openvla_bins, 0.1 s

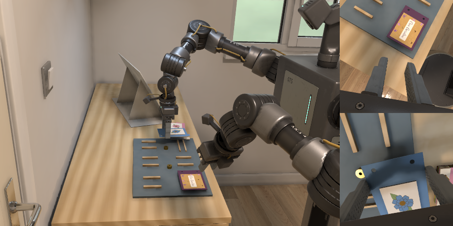R -16 75 1440, -4 93 37, -15 -37 92, 84. L 110 154 995, -26 56 79, 91 -12 39, 28. Base. Camera 1483, 4 -93 -37

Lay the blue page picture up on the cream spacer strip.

132 124 138 129 96 116 184 128 128 128 128 128 128 64 128 128 128
